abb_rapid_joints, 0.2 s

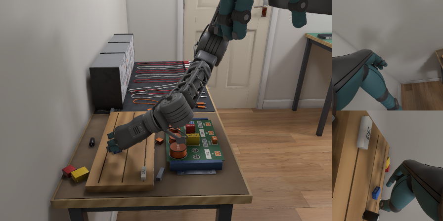R joints 15 13 -48 80 -42 -71 21, 544 -180 57, 23 -77 -59, 95 31 -3, 22, tips 15 21 124, 15 73 125, 6 43 74, -10 40 66. L joints 49 60 -30 135 58 -100 53, 449 243 459, 0 0 -100, -100 0 0, 96, tips 15 12 123, 21 -106 124, 4 -106 125, -12 -107 122. Torso joints 483. Base. Camera 702 497 514, -38 -81 -45, -90 43 -1
T_ROB_R: MoveAbsJ [15.4,12.5,-48.1,79.5,-41.9,-71.0,21.5], vmax, fine, tool0;
T_ROB_R: g_MoveTo 22.4;
T_ROB_R: Set_thumb [14.5,20.9,123.8];
T_ROB_R: Set_index [15.0,73.1,124.9];
T_ROB_R: Set_middle [6.2,43.5,73.8];
T_ROB_R: Set_ring [-10.0,40.1,65.6];
T_ROB_L: MoveAbsJ [48.9,59.9,-29.6,135.3,58.4,-100.4,53.4], vmax, fine, tool0;
T_ROB_L: g_MoveTo 96.0;
T_ROB_L: Set_thumb [15.1,12.0,123.1];
T_ROB_L: Set_index [21.1,-105.7,124.2];
T_ROB_L: Set_middle [4.0,-106.2,125.3];
T_ROB_L: Set_ring [-12.5,-106.9,121.5];
Set_torso [482.6];
Set_base [0.0,0.0,0.0];

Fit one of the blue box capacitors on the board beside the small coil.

T_ROB_R: MoveAbsJ [17.7,7.1,-48.4,71.4,-48.1,-77.0,26.4], vmax, fine, tool0;
T_ROB_R: g_MoveTo 22.2;
T_ROB_R: Set_thumb [14.4,21.3,123.8];
T_ROB_R: Set_index [14.8,72.7,124.9];
T_ROB_R: Set_middle [5.9,43.5,73.3];
T_ROB_R: Set_ring [-10.0,40.1,65.7];
T_ROB_L: MoveAbsJ [48.8,60.0,-29.6,135.3,58.4,-100.4,53.4], vmax, fine, tool0;
Set_base [0.1,0.1,0.0];
